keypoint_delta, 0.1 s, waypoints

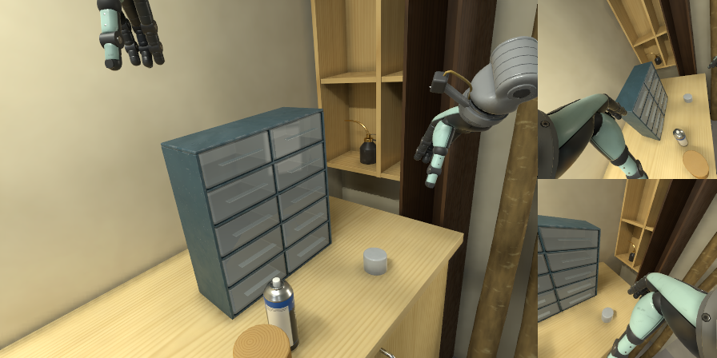R 264 236 557, -32 94 14, 28 -4 96, 96, tips 15 -12 123, 21 106 124, 4 106 125, -13 107 122. L -157 -13 406, 0 100 0, -3 0 -100, 96, tips 15 12 123, 21 -106 124, 4 -106 125, -13 -107 122. Camera 618, -5 37 93, 99 13 0

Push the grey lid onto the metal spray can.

R516592545470489518489490512t500500500i500500500 L500500500
